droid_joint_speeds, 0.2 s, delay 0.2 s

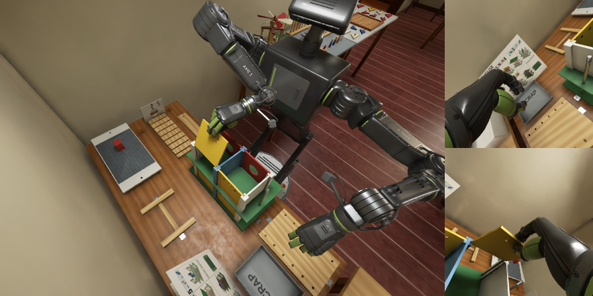R joints 128 5 -116 126 58 -103 124, 449 -51 377, 50 -32 -81, 82 -11 55, 0, tips 15 38 124, 23 53 125, 7 54 125, -10 43 56, -22 42 51. L joints 82 78 -73 103 87 -62 7, 493 372 308, 0 -1 -100, -95 32 -1, 21, tips 15 -29 124, 24 -64 126, 7 -65 125, -10 -41 66, -22 -39 60. Torso joints 457. Base. Camera 760 285 939, -42 -39 -82, -72 70 4

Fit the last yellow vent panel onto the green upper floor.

[0.00, 0.25, 0.12, -0.31, 0.23, 0.38, -0.60, 1.00, 0.000, 0.000, 0.000, 0.000, 0.000, 0.000, 0.000, 0.000, 0.000, 0.000, 0.000, 0.000, 0.000, 0.000, 0.000, 0.00, 0.00, 0.00, 0.00, 0.00, 0.00, 0.00, 0.78, 0.000, 0.000, 0.000, 0.000, 0.000, 0.000, 0.000, 0.000, 0.000, 0.000, 0.000, 0.000, 0.000, 0.000, 0.000, 0.000, 0.000, 0.000, 0.00]
